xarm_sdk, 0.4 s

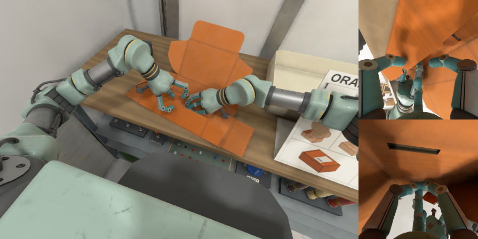R 499 113 855, 8 72 -69, -84 42 35, 0, tips 0 -2 144, 4 7 146, -6 5 147. L 482 165 892, 16 -48 -86, 69 68 -25, 51, tips 0 32 133, 31 -18 134, -28 -16 133. Base. Head 19 55. Camera 92 23 1363, 54 18 -82, 32 -95 0
right.set_servo_cartesian([498.7, 113.3, 855.1, 153.1, 39.7, -134.5])
right.set_gripper_position(0)
right.move_thumb(0.0, -1.8, 144.0)
right.move_index(3.7, 6.9, 146.1)
right.move_middle(-5.9, 5.3, 147.1)
left.set_servo_cartesian([482.0, 164.9, 892.0, -164.0, 26.4, 141.6])
left.set_gripper_position(303)
left.move_thumb(0.0, 32.0, 132.7)
left.move_index(31.0, -18.3, 134.2)
left.move_middle(-27.7, -16.1, 133.1)
base.move(0.0, 0.0, 0.0)
head.move(18.6, 55.3)

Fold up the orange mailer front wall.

right.set_servo_cartesian([494.6, 113.1, 843.6, 153.0, 38.5, -134.4])
right.set_gripper_position(269)
right.move_thumb(0.0, 23.1, 125.9)
right.move_index(-28.9, -16.3, 111.8)
right.move_middle(29.8, -17.2, 111.4)
left.set_servo_cartesian([473.7, 167.0, 896.7, -167.7, 23.1, 140.0])
left.set_gripper_position(280)
left.move_thumb(0.0, 32.5, 133.5)
left.move_index(26.7, -14.1, 132.4)
left.move_middle(-27.6, -16.0, 133.2)
base.move(0.2, 0.0, 0.0)
